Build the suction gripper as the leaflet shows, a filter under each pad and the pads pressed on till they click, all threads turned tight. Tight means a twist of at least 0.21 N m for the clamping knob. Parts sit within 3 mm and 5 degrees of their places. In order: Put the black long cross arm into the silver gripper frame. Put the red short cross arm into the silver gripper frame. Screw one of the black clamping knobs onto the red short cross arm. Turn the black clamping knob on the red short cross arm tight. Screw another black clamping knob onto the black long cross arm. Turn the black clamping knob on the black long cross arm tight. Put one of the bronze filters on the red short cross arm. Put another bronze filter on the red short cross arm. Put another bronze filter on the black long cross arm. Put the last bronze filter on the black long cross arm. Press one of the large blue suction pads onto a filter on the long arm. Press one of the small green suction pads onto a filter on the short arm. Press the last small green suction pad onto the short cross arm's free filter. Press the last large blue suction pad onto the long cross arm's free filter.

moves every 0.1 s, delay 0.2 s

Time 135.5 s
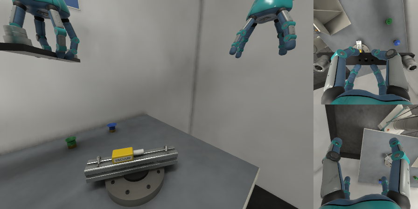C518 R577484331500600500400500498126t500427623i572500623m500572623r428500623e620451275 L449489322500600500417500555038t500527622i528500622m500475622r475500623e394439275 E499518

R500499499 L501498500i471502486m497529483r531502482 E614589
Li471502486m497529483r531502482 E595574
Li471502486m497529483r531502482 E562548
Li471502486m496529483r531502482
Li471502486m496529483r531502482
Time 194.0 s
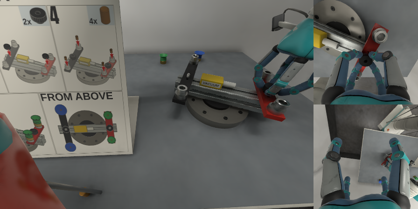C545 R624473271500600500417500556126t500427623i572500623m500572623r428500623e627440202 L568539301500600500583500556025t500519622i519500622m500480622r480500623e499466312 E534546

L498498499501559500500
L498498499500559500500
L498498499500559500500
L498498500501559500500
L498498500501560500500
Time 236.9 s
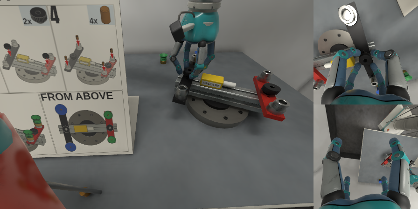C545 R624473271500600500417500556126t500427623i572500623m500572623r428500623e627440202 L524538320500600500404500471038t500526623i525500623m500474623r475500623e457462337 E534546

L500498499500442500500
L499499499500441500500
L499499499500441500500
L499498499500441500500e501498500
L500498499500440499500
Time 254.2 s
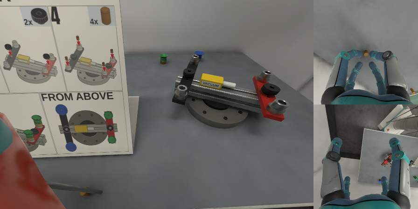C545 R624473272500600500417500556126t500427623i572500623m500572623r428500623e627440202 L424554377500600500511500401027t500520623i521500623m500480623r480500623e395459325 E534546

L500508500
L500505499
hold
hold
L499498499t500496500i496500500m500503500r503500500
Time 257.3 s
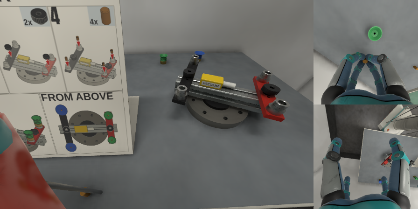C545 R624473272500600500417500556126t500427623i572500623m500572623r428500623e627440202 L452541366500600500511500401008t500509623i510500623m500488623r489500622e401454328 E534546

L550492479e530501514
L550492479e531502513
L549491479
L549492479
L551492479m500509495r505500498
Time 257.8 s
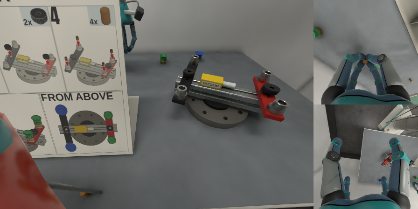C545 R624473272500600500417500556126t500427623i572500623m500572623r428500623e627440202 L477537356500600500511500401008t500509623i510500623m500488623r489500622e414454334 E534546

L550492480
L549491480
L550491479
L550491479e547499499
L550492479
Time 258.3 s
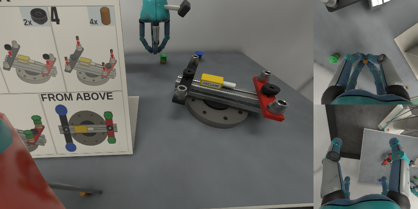C545 R624473272500600500417500556126t500427623i572500623m500572623r428500623e627440202 L506533344500600500511500401008t500509623i510500623m500488622r489500622e440456339 E534546

L550492479
L550492479
L549491479
L549491479
L549492479
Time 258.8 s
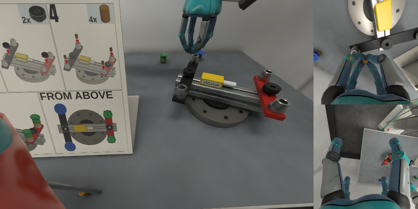C545 R624472272500600500417500556126t500427623i572500623m500572623r428500623e627440202 L534529333500600500511500401008t500509623i510500623m500488622r489500622e466456335 E534546

L549492479500500499500
L550492479
L549492480
L545495481
L532504486i491501495r506501497
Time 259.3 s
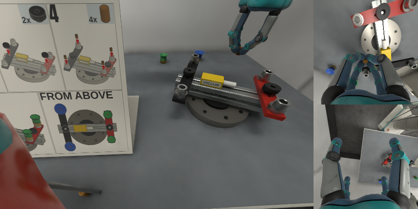C545 R624472271500600500417500556126t500427623i572500623m500572623r428500623e627440202 L560525322500600500512500401008t500509623i510500623m500488622r489500622e491459320 E534546

L517512493r505501498
L506510498
hold
Li492501496
hold
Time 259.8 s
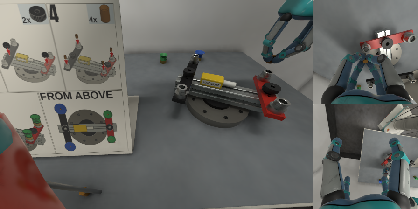C545 R624472271500600500417500556126t500427623i572500623m500572623r428500623e627440202 L573528317500600500511500401008t500509623i510500623m500488622r489500622e501463310 E534546

hold
L502501496501500502500
L505504493502500503500
L505504493502500502500
L502503496
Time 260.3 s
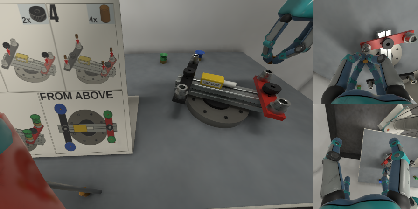C545 R624472272500600500417500556126t500427623i572500623m500572623r428500623e627440202 L573529316499600501511501401008t500509623i510500623m500488622r489500622e503464307 E534546

L499503499501500500500
L499503499
L500503499
L500504499
L499505499
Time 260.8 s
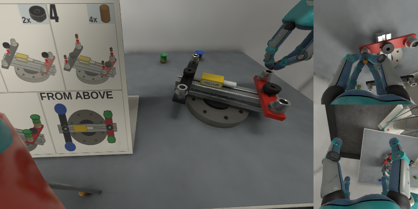C545 R624472271500600500417500556126t500427623i572500623m500572623r428500623e627440202 L574532315497600503511503401008t500509623i510500623m500488622r489500622e505466305 E534546

L499504499
L499502499
hold
hold
Lt500495498i494501497m499507497r504501498
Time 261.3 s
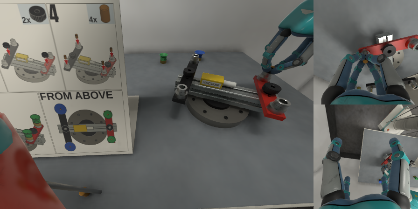C545 R624472271500600500417500556126t500427623i572500623m500572623r428500623e627440202 L574534315497600503511503401008t500509623i510500623m500488622r489500622e505467305 E534546

L500499500t500498499i498500499m500502499r501500499
Lt500501500i501500500m500499500r499500500
Lt500502500i502500500m500498500r498500500
Lt500504500i504500500m500497500r497500500
Lt500504500i505500500m500496500r496500500
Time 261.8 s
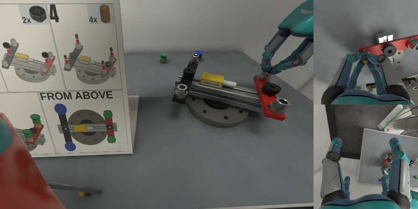C545 R624472271500600500417500556126t500427623i572500623m500572623r428500623e627440202 L574534315498600503511503401009t500510623i511500623m500487623r488500623e505467305 E534546

Lt500507500i508500501m500494500r494500500
Lm500497500r496500500
hold
Li501500500m500499500
Lr499500501
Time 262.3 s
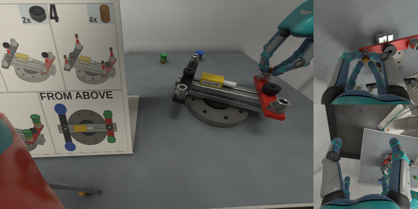C545 R624472271500600500417500556126t500427623i572500623m500572623r428500623e627440202 L574534315497600503511503401022t500518623i518500623m500482623r482500623e505467305 E534546

hold
hold
L493489502t500502500i502500500m500498500r498500500
L484482505
L469485512
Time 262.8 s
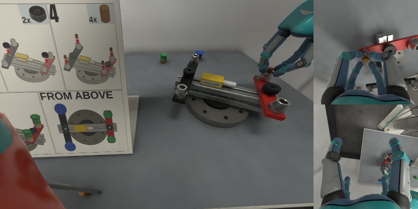C545 R624472271500600500417500556126t500427623i572500623m500572623r428500623e627440202 L574534315497600503511503401024t500519623i519500623m500481623r481500623e505467305 E534546

L457493517499500500500
L450497520
L449499519499500500500e453488534
L449499519
L450498519499500500500
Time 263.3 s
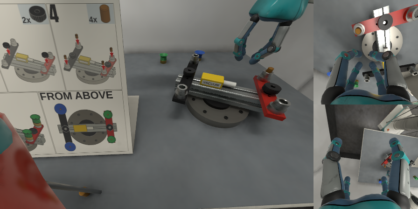C545 R624472272500600500417500556126t500427623i572500623m500572623r428500623e627439202 L554529323498600502511503401027t500520623i520500623m500480623r479500623e482458327 E534546

L450499519499500500500
L449499520
L450498520
L450498520499500500500
L450499519
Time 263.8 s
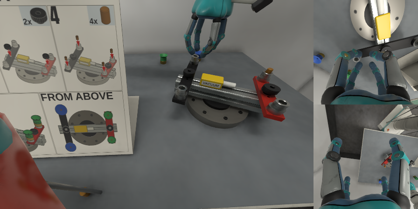C545 R624473271500600500417500556126t500427623i572500623m500572623r428500623e627440202 L530530333499600501512502401028t500520623i521500623m500480623r479500623e461455336 E534546

L449499519e452494502
L449499518500500500500e452492498
L449500516e452493495
L448501512
L446502510499500500500
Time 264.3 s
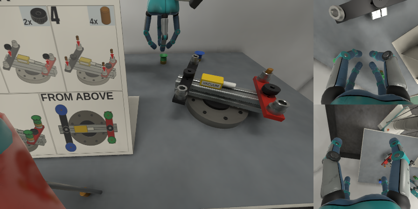C545 R624472271500600500417500556126t500427623i572500623m500572623r428500623e627440202 L500530345499600501512501401028t500520623i521500623m500480623r479500623e430451338 E534546

L446503506
L447504502
L447505499
L446505496
L446506494
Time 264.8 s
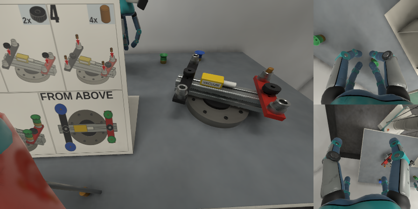C545 R624472272500600500417500556126t500427623i572500623m500572623r428500623e627440202 L472532349500600500511500401028t500520623i521500623m500480623r479500623e405450330 E534546

L447507493
L446507492
L447506492
L446507492
L447507492
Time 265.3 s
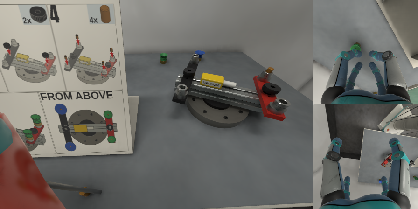C545 R624472271500600500417500556126t500427623i572500623m500572623r428500623e627440202 L446535346500600500511500401028t500520623i521500623m500480623r479500623e389447318 E534546

L447507492
L447506492
L447506492
L448507493
L449508493
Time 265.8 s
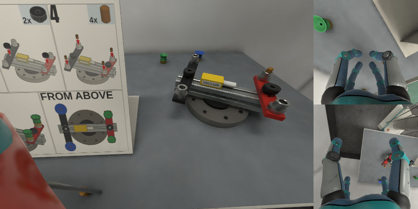C545 R624472272500600500417500556126t500427623i572500623m500572623r428500623e627440202 L417540343500600499511499401028t500520623i521500623m500480623r479500623e376442302 E534546

L453509493
L468513495
L482517497
L494512499
L498503500
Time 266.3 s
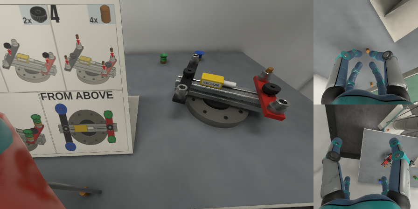C545 R624472271500600500417500556126t500427623i572500623m500572623r428500623e627440202 L393545339500600499512499401028t500520623i521500623m500480623r479500623e373439294 E534546

hold
hold
hold
hold
hold
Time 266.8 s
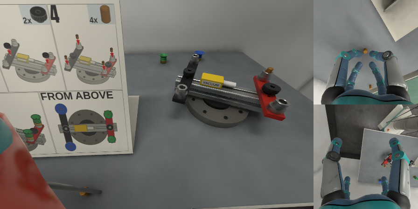C545 R624472271500600500417500556126t500427623i572500623m500572623r428500623e627440202 L391549339500600499512499401028t500520623i521500623m500480623r479500623e373440295 E534546

hold
L501499500
hold
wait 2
L500507499501500500500
L500515499
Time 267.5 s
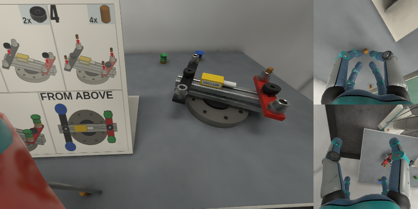C545 R624472271500600500417500556126t500427623i572500623m500572623r428500623e627440202 L391548339500600499512499401028t500520623i521500623m500480623r479500623e373440295 E534546

L500518500
L500517500
L500513499
L500509499
L499505500
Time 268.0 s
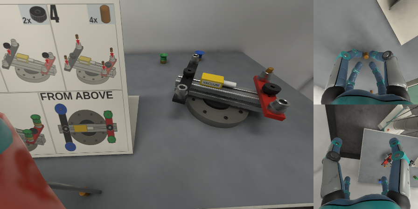C545 R624472272500600500417500556126t500427623i572500623m500572623r428500623e627440202 L392557339500600500512500401028t500520623i521500623m500480623r479500623e375444301 E534546

L499501500
hold
Lt500496500i496500500m500503500r504500500
Lt500495500i495500500m500504500r505500500
Lt500495500i495500500r505500500
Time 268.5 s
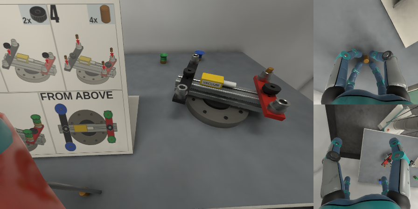C545 R624472271500600500417500556126t500427623i572500623m500572623r428500623e627440202 L391559339500600500512500401028t500520623i521500623m500480623r479500623e376445302 E534546

Lt500495500i495500500m500504500r506500500
Lt500495500i495500500m500504500r506500500
Lt500495500i495500500m500504500r506500500
Lt500495500i494500500m500505501r505500500
hold
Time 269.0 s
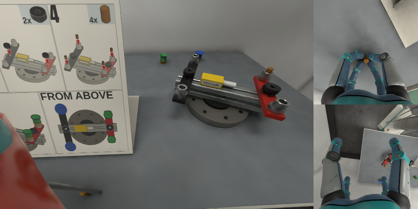C545 R624472271500600500417500556126t500427623i572500623m500572623r428500623e627440202 L392559339500600500512500401016t500513623i514500623m500484623r486500624e376445302 E534546

Lt500499500i499500500m500505500r501500500
Lt500496497i494500496m500505496r507500496
Lt500493495i489500493m500510493r512500493
Lt500493496i490500495m500508495r511500494
Lt500492496i488500494m500510494r513500493
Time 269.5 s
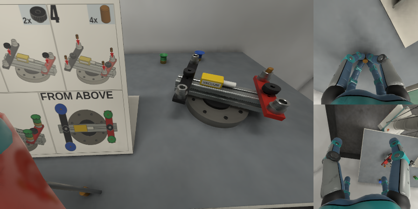C545 R624472271500600500417500556126t500427623i572500623m500572623r428500623e627440202 L392559339500600500512500401009t500510624i511500624m500488624r489500624e376444302 E534546

Lt500492496i487500493m500511494r514500493
Lm500512494
L500497499
L502486499r514500492
L507475500
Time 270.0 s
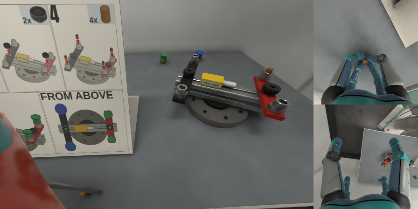C545 R624472271500600500417500556126t500427623i572500623m500572623r428500623e627440202 L392559339500600500512500401007t500509623i510500623m500488623r490500623e376444302 E534546

L523471503
L539474504
L548478506
L551483506
L553484506
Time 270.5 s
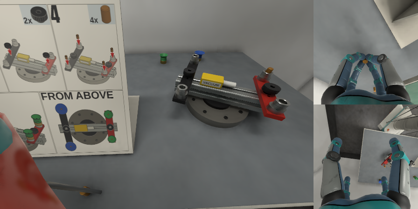C545 R624472271500600500417500556126t500427623i572500623m500572623r428500623e627440202 L404547341500600500512500401007t500509623i510500623m500488623r490500623e375441299 E534546

L553484505
L553485506e518506527
L553485506
L553483507500500499500
L553485505
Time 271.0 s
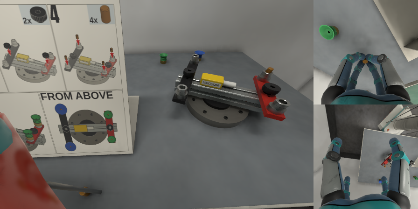C545 R624473271500600500417500556126t500427623i572500623m500572623r428500623e627440202 L432539344500600500511500401007t500509623i510500623m500488623r490500623e383445312 E534546

L553484506
L554484505
L553484504
L552485502
L553486499e541499521
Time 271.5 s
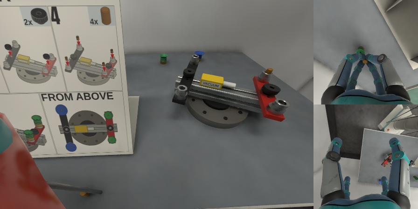C545 R624473271500600500417500556126t500427623i572500623m500572623r428500623e627440202 L461532347500600500512500401007t500509623i510500623m500488623r490500623e400448327 E534546

L553488494e546498519
L552490488
L551491482
L549493476
L547495472
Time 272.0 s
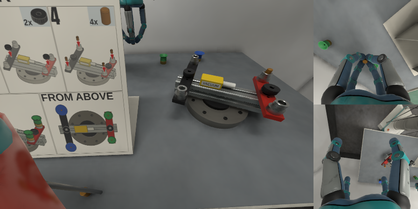C545 R624473272500600500417500556126t500427623i572500623m500572623r428500623e627440202 L489526344500600500512500401007t500509623i510500623m500488623r490500623e424448336 E534546

L545497468
L543498465e545501501
L542499464e546500498
L542499464e547502495
L542498464e547503492
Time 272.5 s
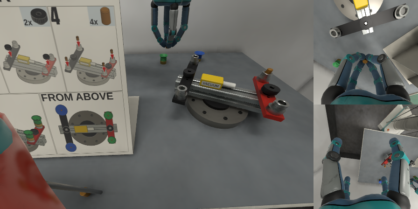C545 R624473272500600500417500556126t500427623i572500623m500572623r428500623e627440202 L514524328500600500512500401007t500509623i510500623m500488623r490500623e448449338 E534546

L543498464e548502488
L543498464
L542499464
L542499464
L541499465
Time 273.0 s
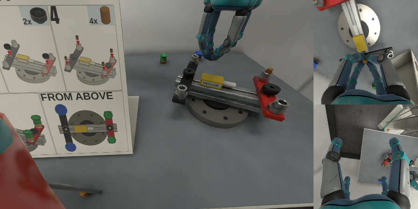C545 R624473272500600500417500556126t500427623i572500623m500572623r428500623e627440202 L535524311500600500512501401007t500509623i510500623m500488623r490500623e469450333 E534546

L541499466
L538501468
L526508477
L514514487
L505511495
